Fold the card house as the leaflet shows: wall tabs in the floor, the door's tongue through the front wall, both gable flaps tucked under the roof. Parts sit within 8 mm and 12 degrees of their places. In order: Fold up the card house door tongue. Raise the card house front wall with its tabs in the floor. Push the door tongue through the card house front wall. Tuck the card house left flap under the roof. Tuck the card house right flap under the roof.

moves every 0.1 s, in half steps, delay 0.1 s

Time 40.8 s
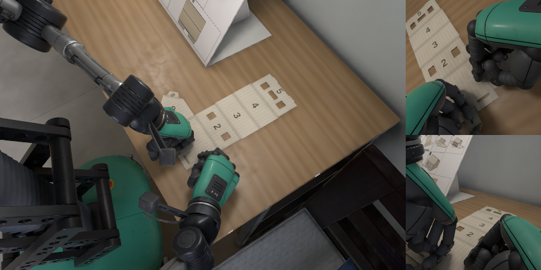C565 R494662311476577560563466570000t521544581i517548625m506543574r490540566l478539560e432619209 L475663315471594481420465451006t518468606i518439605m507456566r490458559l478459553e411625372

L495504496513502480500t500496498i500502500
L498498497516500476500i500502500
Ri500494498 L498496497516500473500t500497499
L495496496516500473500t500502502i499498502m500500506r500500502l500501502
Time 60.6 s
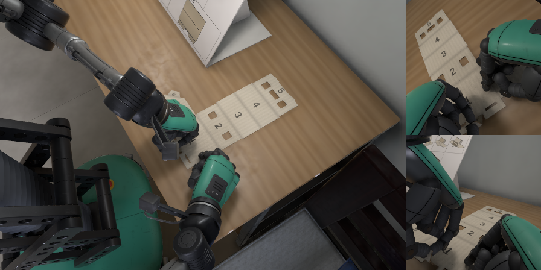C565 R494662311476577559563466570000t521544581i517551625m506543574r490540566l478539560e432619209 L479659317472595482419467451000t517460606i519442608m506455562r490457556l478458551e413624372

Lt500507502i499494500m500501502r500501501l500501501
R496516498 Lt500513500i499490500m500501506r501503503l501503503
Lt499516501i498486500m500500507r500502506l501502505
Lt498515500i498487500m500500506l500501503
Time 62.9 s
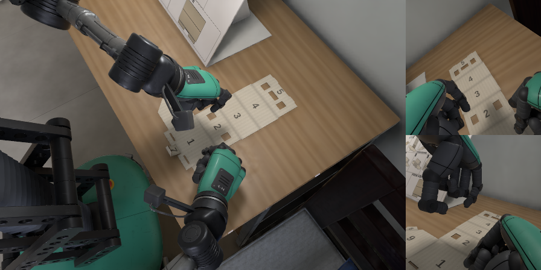C565 R499656313475577558563467570000t521544581i517546624m506543574r490540566l478539560e437618210 L498642328494599491415490449028t516483607i516423608m506456574r490460566l478461560e424615380

R542482528498506494500i500501500 L595498553e531474504
R539490532498510489500i500501500 L595504553e532472499
R537496536499512487500i500501500 L597508552e536470494
R536500539499512487500i500501500 L597510552e540468489
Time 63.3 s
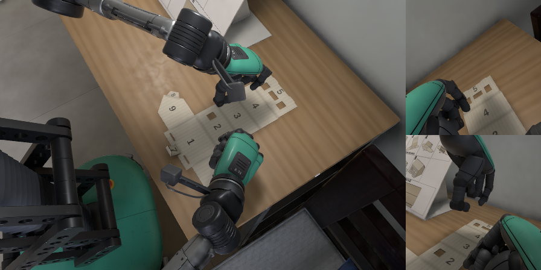C565 R507653319484580558565464567000t521544580i518545624m506543574r490540566l478539560e442619215 L519642340496600492415493449028t516483607i516423608m506456574r490460566l478461560e431609380

R536502539497512488500i500501500 L594518552
R538502538497514488500i499503501 L589528548
R537502536497514488500 L568556537
R533500534497512488500i500502501 L544578524
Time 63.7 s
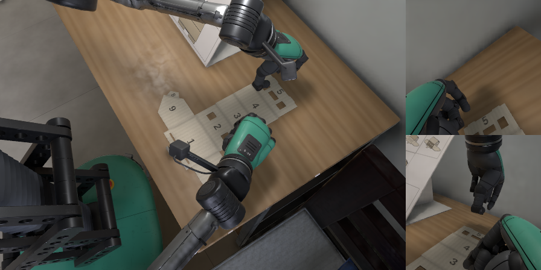C565 R516654327496582558567460562000t521544581i518546624m506543574r490540566l478539560e444621223 L537649349496600492414492449028t516483607i516423608m506456574r490460566l478461560e439603375

R521500522499508491500i500502501 L519560512
L507524503
hold
hold
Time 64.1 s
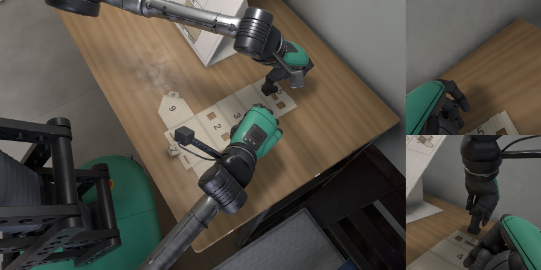C565 R519654330501582557568457560000t521544581i518547624m506543574r490540566l478539560e445622227 L539656351497600492414493449028t516483607i516423608m506456574r490460566l478461560e439604372

hold
hold
hold
L497500499
hold
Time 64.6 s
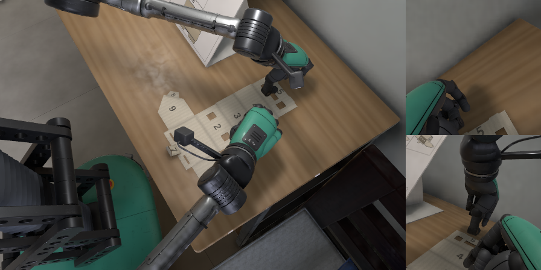C565 R519654330501582557568457560000t521544581i518547624m506543574r490540566l478539560e445622227 L539656351497600492414493449028t516483607i516423608m506456574r490460566l478461560e439604372

hold
hold
R499512503 L499514498
R497526507 L497526495
R495532508498500501500 L496532493
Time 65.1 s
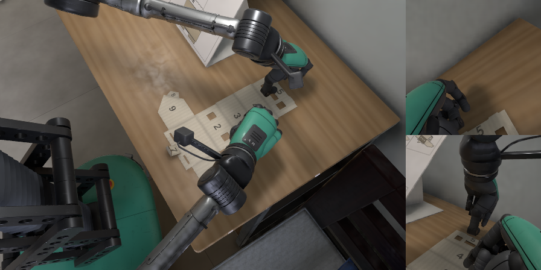C565 R519656330501582557568457560000t521544581i518547624m506543574r490540566l478539560e445623227 L539658351497600492415493449028t516483607i516423608m506456574r490460566l478461560e439604372

R497530507 L497528492
R499518503 L498520497
hold
hold
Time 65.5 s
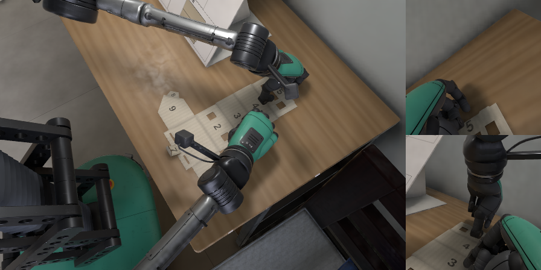C565 R518661331500582557568458560000t521544581i518547624m506543574r490540566l478539560e445623229 L538663350497600492414493449028t516483607i516423608m506456574r490460566l478461560e439605370

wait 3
L500498500
hold
hold
R498502501 L499498498
R498508501
R498512501
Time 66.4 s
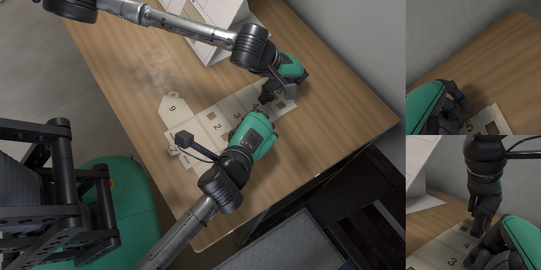C565 R518662331500582557568458560000t521544581i518547624m506543574r490540566l478539560e445623229 L538663349497600492414493449028t516483607i516423608m506456574r490460566l478461560e438605370

R500514500
R500516500
hold
R500516500i499502501
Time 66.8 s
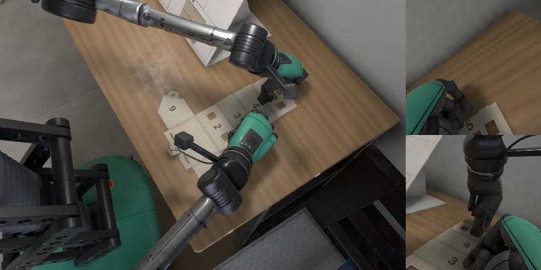C565 R518662331501582558568457559000t521544581i518547624m506543574r490540566l478539560e445623229 L538663349497600492414493449028t516483607i516423608m506456574r490460566l478461560e438605370

hold
hold
R499518498 L503502501
R499520498i499501500 L503504501
L503508501
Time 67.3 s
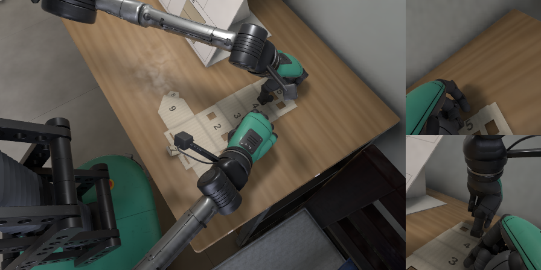C565 R518662331501582558568457559000t521544581i517547624m506543574r490540566l478539560e445623229 L538663349497600492414493449028t516483607i516423608m506456574r490460566l478461560e439605370

R500518500i499502501 L501510502
Ri499503501 L501510502
L502510503
R500516500i499502501 L503510501
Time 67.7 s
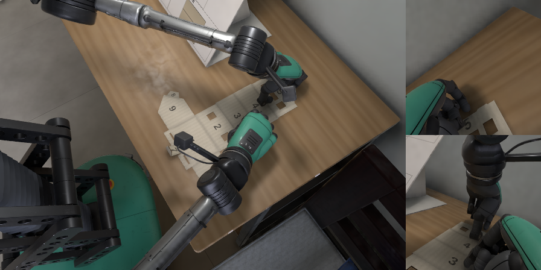C565 R518662331501582558568457559000t521544581i517548624m506543574r490540566l478539560e445623229 L538665350497600492414493449028t516483607i516423608m506456574r490460566l478461560e438606370

L503508501
L503508501
L503510501
L503502501
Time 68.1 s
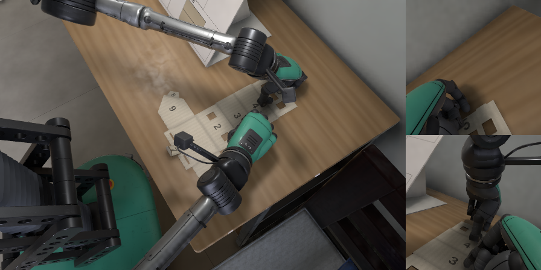C565 R518662331501582558568457560000t521544581i517547624m506543574r490540566l478539560e445623229 L538666350497600492414494449028t516483607i516424607m506456574r490460566l478461560e439606369

hold
L501502502
hold
hold
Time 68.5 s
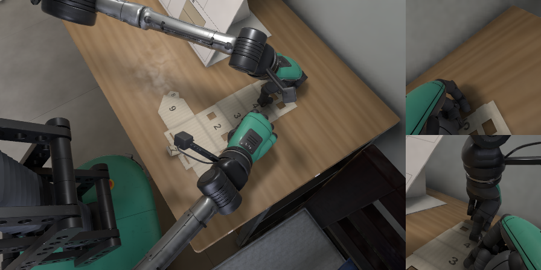C565 R518662331501582558568457559000t521544581i517547624m506543574r490540566l478539560e445623229 L538665350497600492414493449028t516483607i516424607m506456574r490460566l478461560e438606370

Ri499503501
Li500500501
R502516499 L499504498
Ri499503501 L495506496
L492508495
L492508495
L492508495i500500501
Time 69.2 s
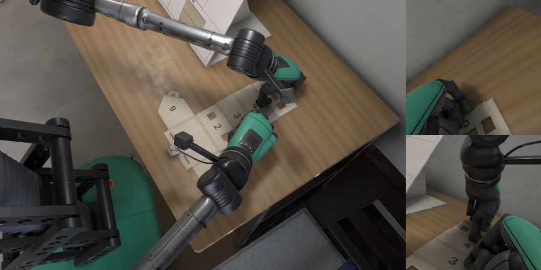C565 R518662331501582558568457560000t521544581i517547624m506543574r490540566l478539560e445623229 L537665349498600492414494449028t516483607i516424607m506456574r490460566l478461560e437607370

Ri499504501 L492508495
L495508496499502503500
hold
Li500503501
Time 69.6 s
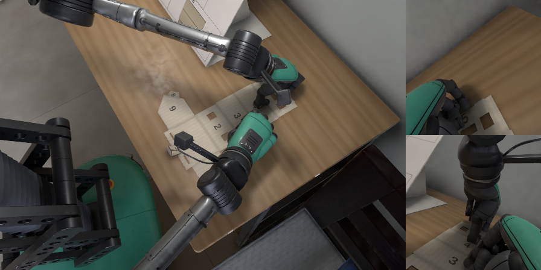C565 R518662331501582558568457560000t521544581i517547624m506543574r490540566l478539560e445623229 L536665348498600492414494449029t516483607i516421608m506456574r490460566l478461560e437607371

Ri498505502
Ri498506502 L503502501500500500500i500504501
Ri498505501 L500502500i500505500
L496502498499500503500
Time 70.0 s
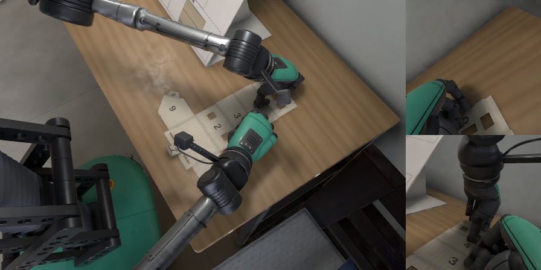C565 R518662331501582558568457560000t521544581i517548624m506543574r490540566l478539560e445623229 L536665348498600492414495449029t516483607i516422609m506456574r490460566l478461560e437607371

Ri498505502 L495498496
Ri498508503 L495492496i500506499
Ri498506502 L495486496
Ri499504501 L495484496i501508498
